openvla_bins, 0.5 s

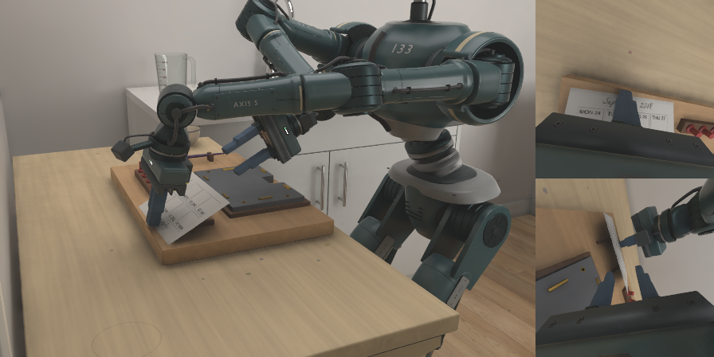R -61 -36 1059, -80 55 -24, -41 -79 -46, 38. L -200 69 997, -25 89 37, -44 -45 78, 0. Base. Camera 427, 0 -95 -31

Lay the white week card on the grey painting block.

116 145 125 128 128 128 81 128 128 128 128 128 128 3 128 128 128
